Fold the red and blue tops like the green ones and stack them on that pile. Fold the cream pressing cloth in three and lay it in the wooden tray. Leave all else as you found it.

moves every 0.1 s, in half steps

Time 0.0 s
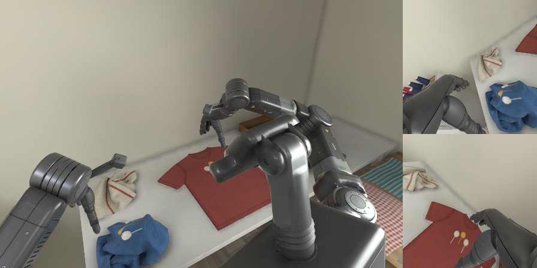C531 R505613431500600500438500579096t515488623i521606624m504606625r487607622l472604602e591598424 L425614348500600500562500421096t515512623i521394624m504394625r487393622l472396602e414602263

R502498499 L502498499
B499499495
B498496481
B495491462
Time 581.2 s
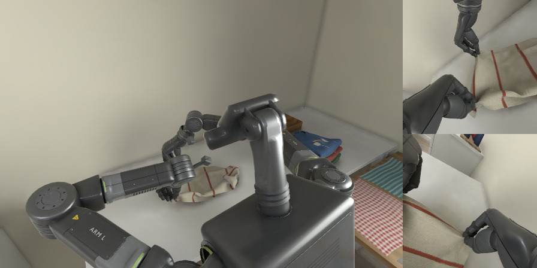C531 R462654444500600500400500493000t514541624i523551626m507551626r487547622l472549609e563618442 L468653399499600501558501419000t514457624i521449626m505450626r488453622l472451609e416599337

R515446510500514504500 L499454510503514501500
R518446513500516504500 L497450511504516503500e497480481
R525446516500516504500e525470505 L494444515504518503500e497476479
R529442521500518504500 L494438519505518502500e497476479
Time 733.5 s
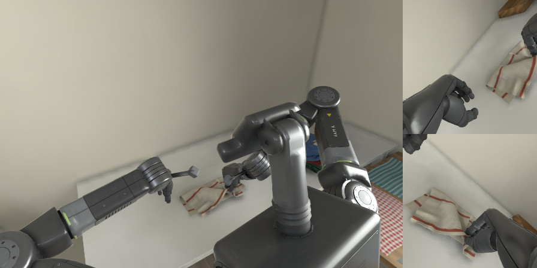C531 R519658409496600507448492585000t513542624i522551626m503549625r488547622l473549609e596583426 L465642388499600505516505401020t515471624i521436625m504435625r488436622l472433609e415594303

R502516495495496496500
R501516493
R499514494500498500500
R497512495500498500500
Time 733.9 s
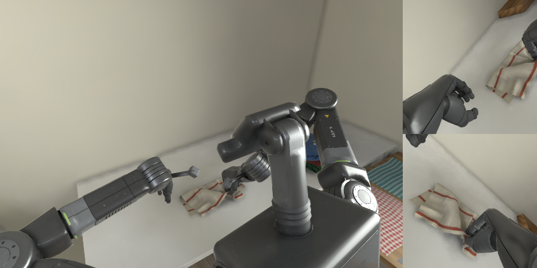C531 R519661408498600505446495584000t513543624i522551626m503549625r488547622l473549609e595585427 L466642388499600505516505401020t515471624i521436625m504435625r488436622l472433609e415594303

R498512496e489500501
R498510496e489500501
R498508496
R500506496
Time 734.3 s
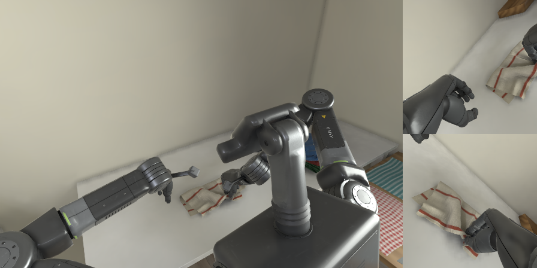C531 R519664408498600504446495584000t513543624i522551626m503549625r488547622l473549609e593585427 L465642388499600505516505401020t515471624i521436625m504435625r488436622l472433609e415595303

R500502496500498500500
R501500497
hold
hold
hold
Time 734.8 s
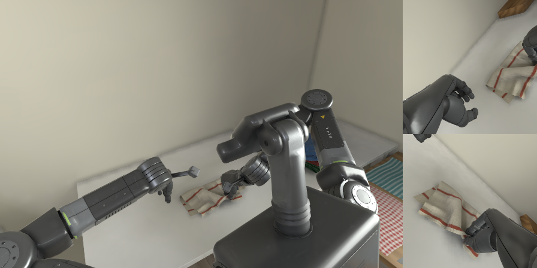C531 R518664407498600504445495583000t513543624i522551626m503549625r488547622l473549609e592586427 L466642388499600505516505401020t515471624i521436625m504435625r488436622l472433609e415595303

Rm502491495l500501500
Rt505524488i498487494m502498497r499505500l499505501
Rt503501497i499505500m501509500r500510500l498515501
R502496499t502484500i499514500m501517501r500519500l499517501
Rt501480501i500516500m501517501r500514500l500517500
